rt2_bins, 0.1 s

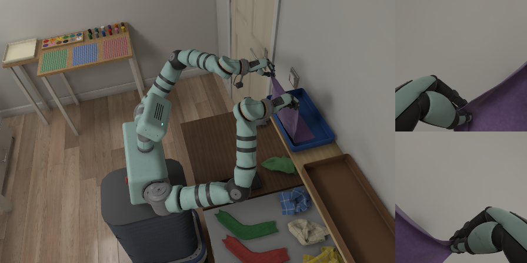R 631 -139 1387, 67 9 -74, 74 0 67, 0, tips 13 37 105, 19 42 106, 3 40 106. L 632 63 1375, 67 -9 -74, -74 0 -67, 0, tips 12 -35 104, 18 -40 105, 3 -38 105. Base. Camera 181 -884 2262, 8 64 -76, 97 -22 -9

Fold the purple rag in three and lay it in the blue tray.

0 128 128 128 128 128 128 255 128 128 128 128 128 128 128 128 128 128 128 128 128 128 128 255 128 128 128 128 128 128 128 128 128 128 128 128
